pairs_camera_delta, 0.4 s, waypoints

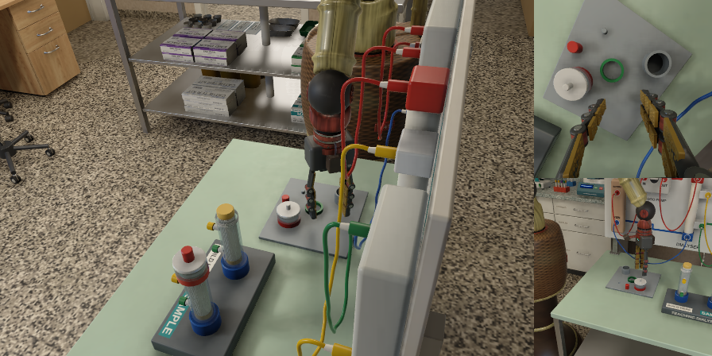R 135 63 993, 7 79 61, 97 -19 13, 58. Base. Camera 734, -8 -78 -62

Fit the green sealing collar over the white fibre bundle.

position x=+0 y=+6 z=+5 rotation rx=+0.2 ry=+0.0 rz=+0.0 | base forward=+0 left=+0 turn_left=+0.0
